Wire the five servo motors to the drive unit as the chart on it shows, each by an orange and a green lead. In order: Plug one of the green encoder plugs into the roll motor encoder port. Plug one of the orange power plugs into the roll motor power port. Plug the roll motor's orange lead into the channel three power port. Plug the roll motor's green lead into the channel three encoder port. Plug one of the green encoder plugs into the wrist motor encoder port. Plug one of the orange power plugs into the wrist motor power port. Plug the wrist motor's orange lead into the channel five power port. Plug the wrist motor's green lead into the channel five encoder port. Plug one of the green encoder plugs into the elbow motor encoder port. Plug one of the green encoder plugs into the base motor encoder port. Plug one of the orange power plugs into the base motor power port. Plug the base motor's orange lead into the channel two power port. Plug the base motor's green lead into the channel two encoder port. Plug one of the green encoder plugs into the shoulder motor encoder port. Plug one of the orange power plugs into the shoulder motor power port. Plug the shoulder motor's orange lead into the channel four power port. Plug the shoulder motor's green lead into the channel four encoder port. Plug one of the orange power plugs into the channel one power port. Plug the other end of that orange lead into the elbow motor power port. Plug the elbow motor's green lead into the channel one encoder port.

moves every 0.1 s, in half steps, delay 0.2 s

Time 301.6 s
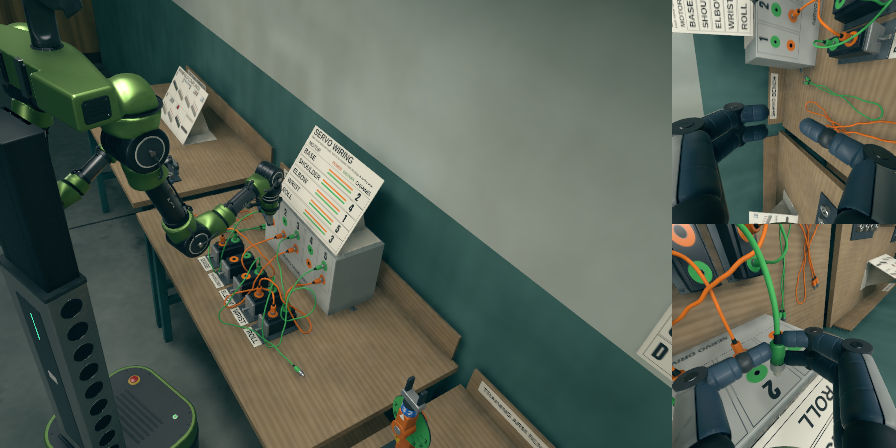C535 R461765636473575561458434562007t500481627i512505629m488505630e415731548 L376750654584544530461589478030t500524630i512477630m488477631e295736570

R518572505
R508548505
hold
Rt500516491i500487491m500487492
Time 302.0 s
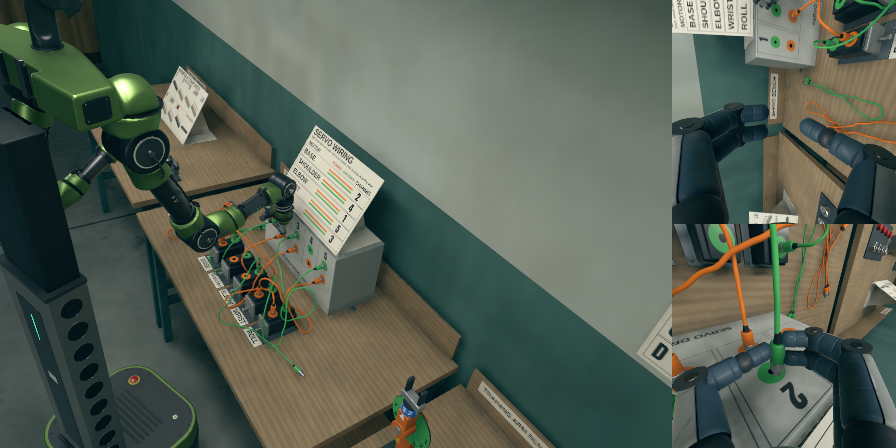C535 R469778637468576557448436557007t500481627i512505629m488505630e420729551 L376750654584544530461589478030t500524630i512477630m488477631e295736570

Rt500513494i500489493m500490494
Rt500512494i500490493
hold
hold
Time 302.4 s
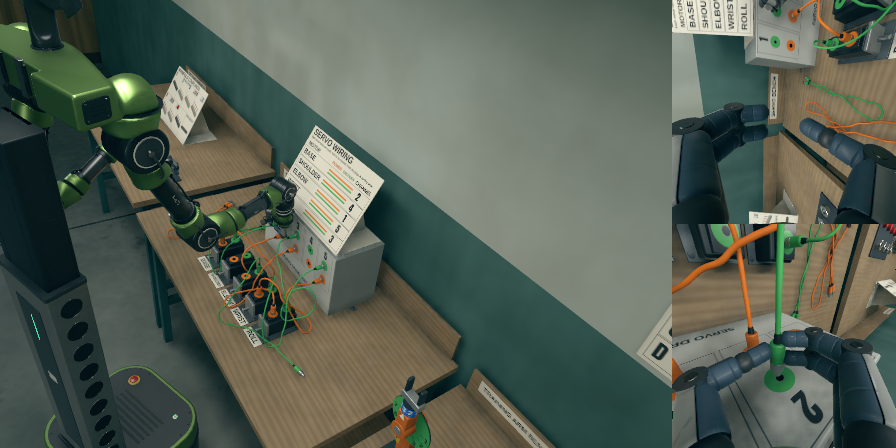C535 R469781638469576557448436557007t500481628i512505629m488505630e420729551 L376750654584544530461589478030t500524630i512477630m488477631e295736570

R500500502500500498500
R501500508502498496500
R505500508
R507498509
R508500507
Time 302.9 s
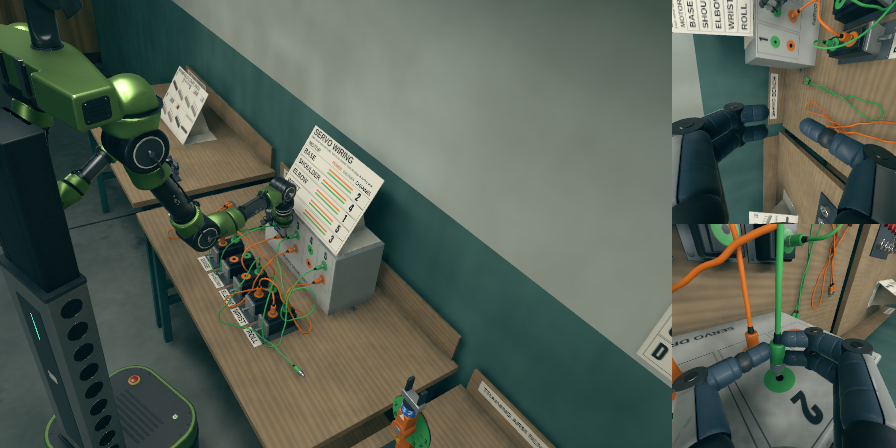C535 R469781638469576557447436556008t500480628i512505629m488505630e420729551 L376750654584544530461589478030t500524630i512477630m488477631e295736570

R506502506
R504502504
R502500502
R502498502
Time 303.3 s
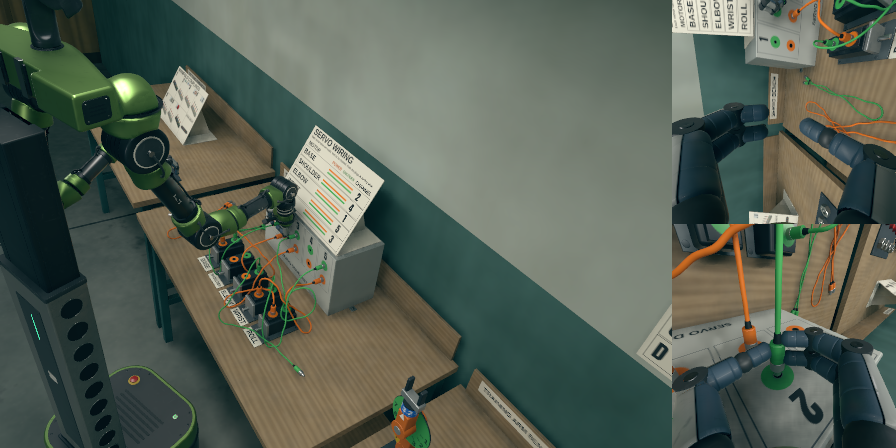C535 R471781640469576557447436556008t500480628i512505629m488505630e421728553 L376750654584544530461589478030t500524630i512477630m488477631e295736570

R504498502
hold
hold
Rt500514493i500488492m500489493
